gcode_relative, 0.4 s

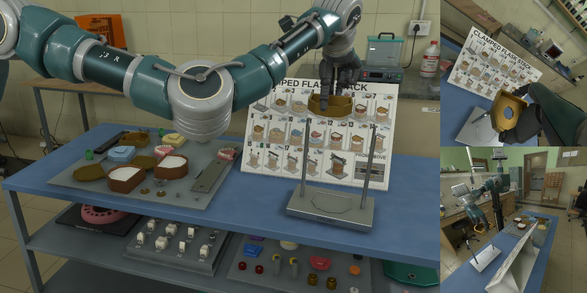R 401 -678 1140, -1 2 -100, 98 -19 -1, 82, tips 16 1 125, 24 96 127, 7 98 126, -10 42 56, -22 41 51. Base. Camera -450 -696 1397, 86 29 -41, 31 -95 -2

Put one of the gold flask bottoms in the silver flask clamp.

G91 G1 X-11.6 Y-21.0 Z-70.0 A-0.2 B-0.1 C-3.9 S67.0
